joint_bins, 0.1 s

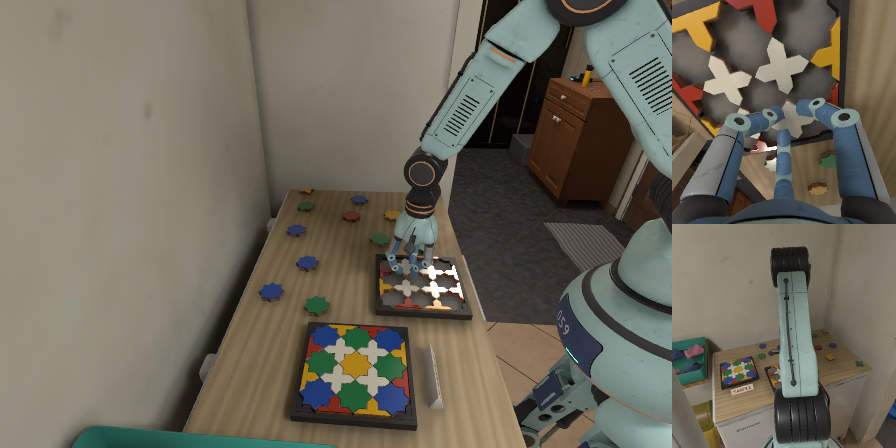R joints 18 31 120 2 23 25, 406 -140 55, 3 -2 -100, 71 -70 3, 22, tips 0 -8 146, 21 12 147, -21 12 147. Torso joints 320. Base. Camera 513 549 591, 8 -85 -52, -100 -8 -1

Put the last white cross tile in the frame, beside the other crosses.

128 129 128 129 128 127 12 128 128 128 127 127 128 129 129 128 128 128 128 128
